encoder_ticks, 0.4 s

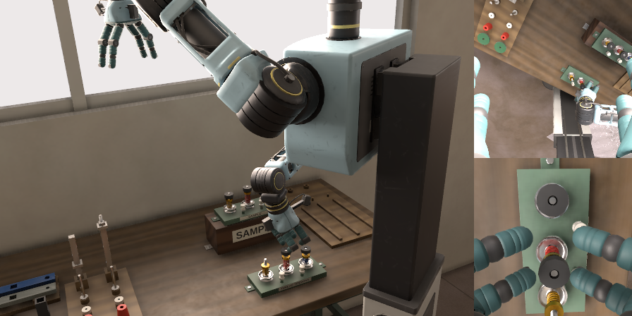R joints 37 20 -96 104 46 -96 -59, 201 -59 90, -19 -24 -95, -86 51 4, 26, tips 19 -21 109, 19 21 109, -19 21 109, -19 -21 109. L joints 131 5 -128 43 -40 101 -62, 559 116 606, 0 0 -100, 0 -100 0, 112, tips 19 66 131, 19 -66 131, -19 -66 131, -19 66 131. Torso joints 832. Base. Camera -323 847 777, 57 -73 -37, -80 -59 -5
2472,2275,955,3232,2576,958,1377,26,19,-21,109,19,21,109,-19,21,109,-19,-21,109,3540,2108,587,2537,1596,3198,1345,112,19,66,131,19,-66,131,-19,-66,131,-19,66,131,832,0,0,2048

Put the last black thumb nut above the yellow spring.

2499,2429,973,3370,2592,949,1367,26,19,-21,110,19,20,110,-19,21,109,-19,-21,109,3541,2107,587,2537,1596,3198,1346,112,19,66,131,19,-66,131,-19,-66,131,-19,66,131,832,0,0,2048
